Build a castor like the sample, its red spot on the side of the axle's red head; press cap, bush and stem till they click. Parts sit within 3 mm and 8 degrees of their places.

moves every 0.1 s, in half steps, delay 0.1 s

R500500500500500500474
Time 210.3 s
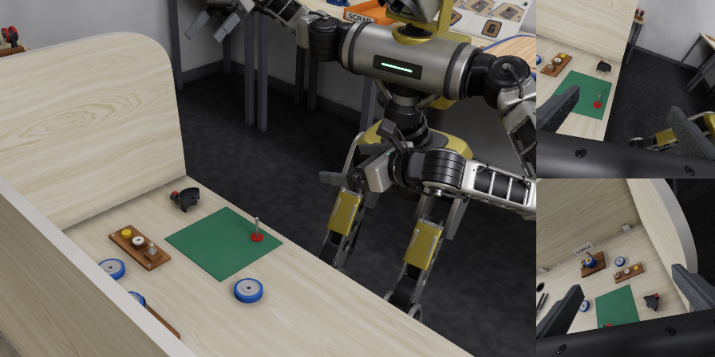C532 R465608571442555439439521576110e500610670 L539642493436535568569490571110e639648473

R495510492502500499500
R489524479503500498500
R479542459505500497500
R471560443508498497500
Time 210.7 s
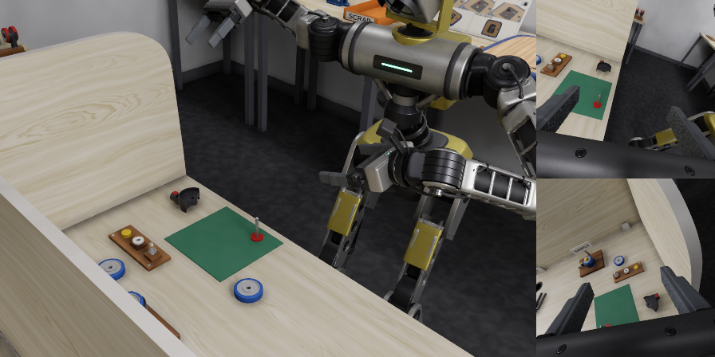C532 R464611569443556440439520577084e498610668 L539642493436535568569490571110e639648473

R464572433510498496500
R461576428511498495500
R461576428511500495500
R461576428511500495500
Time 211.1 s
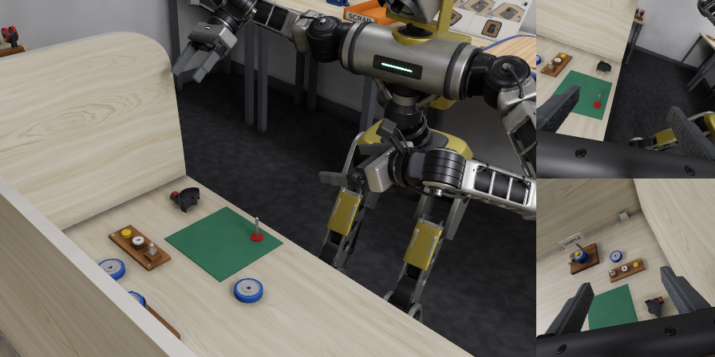C532 R456627554446563444438516577084e484612656 L539642493436535568569490571110e640648473

R461578428510498494500
R461578428510498494500
R461578428511498495500
R460576426511498495500e474550419
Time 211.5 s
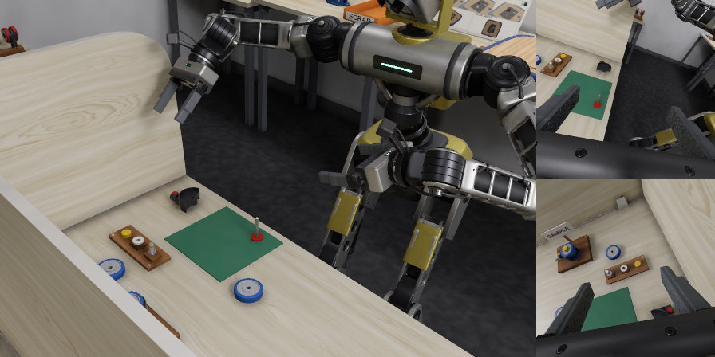C532 R448644538450569449439513578084e472625638 L539642493436535568569490571110e640648473

R460576426511498495500
R461574428510500496500
R461574428510500496500
R461574428510498496500
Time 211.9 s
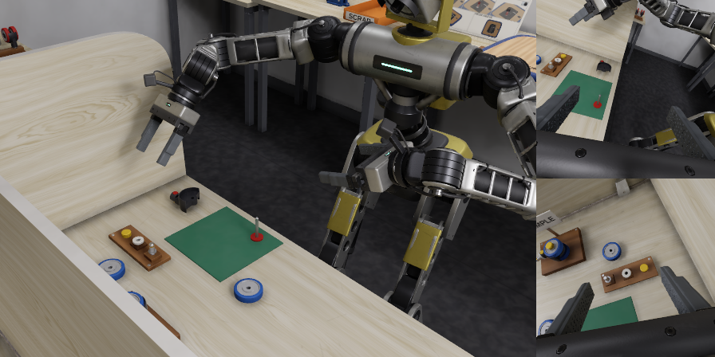C532 R439661522453575454438509578084e468635620 L539642493436535568569490571110e640648473

R460574426511498495500
R458574427511498495500
R458574427510498496500
R458572427510498496500
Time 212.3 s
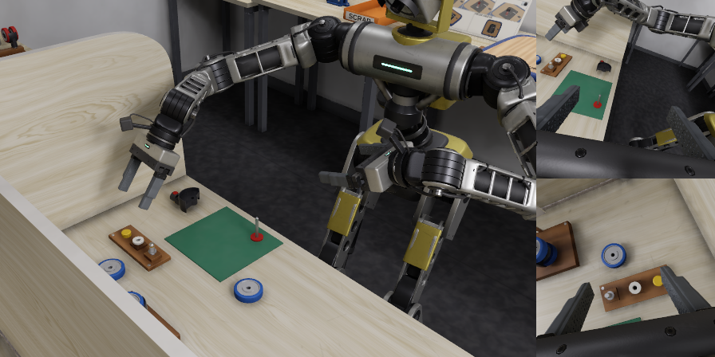C532 R431678506457581461437504578084e469642601 L539642493436535568569490571110e639648473

R461568432510498496500
R465560437507500496500
R468550447505500497500
R474538460504500500500
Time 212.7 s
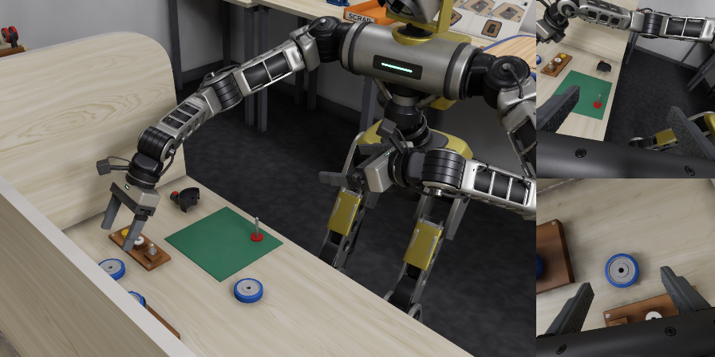C532 R424693492460585466437501578084e475645579 L539642493436535568569490571110e639648473

R481522474503500501500
R490506488500500500500
hold
hold
